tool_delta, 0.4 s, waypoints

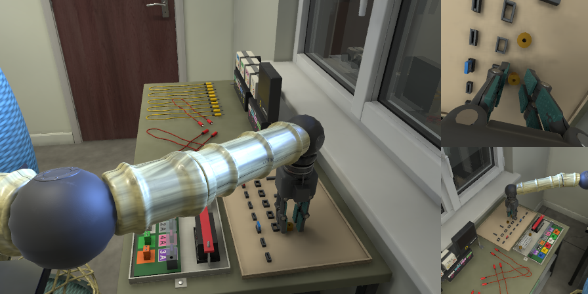R 168 586 638, -1 100 0, 99 1 13, 29. Base. Camera 620, 0 51 86, 100 0 0

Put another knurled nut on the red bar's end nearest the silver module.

R499500504 B500500500
